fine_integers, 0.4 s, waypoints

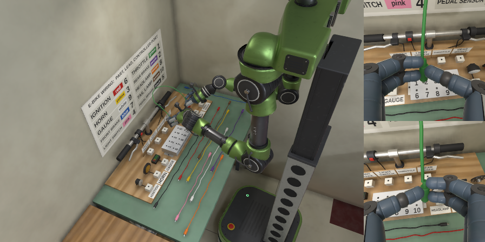R 561 -53 253, 78 0 -63, 5 -100 6, 3, tips 0 -9 127, 12 11 130, -12 11 132. L 556 106 252, 81 0 -59, -5 -100 -6, 2, tips 0 9 127, 12 -10 130, -12 -11 132. Base. Camera -155 985 1390, 41 -56 -72, -85 -53 -7
56078,-5282,25301,28072,1092,13405,280,0,-894,12665,1151,1055,13043,-1151,1137,13151,55635,10599,25242,-27675,1112,-14127,229,0,886,12707,1152,-978,13036,-1151,-1127,13176,0,0,0

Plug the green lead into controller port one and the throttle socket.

56064,-5277,25309,28074,1091,13407,0,0,68,12101,1152,97,12477,-1151,-6,12451,55624,10549,25277,-27671,1115,-14129,0,0,-25,12109,1151,-81,12532,-1151,-33,12477,-88,17,1199
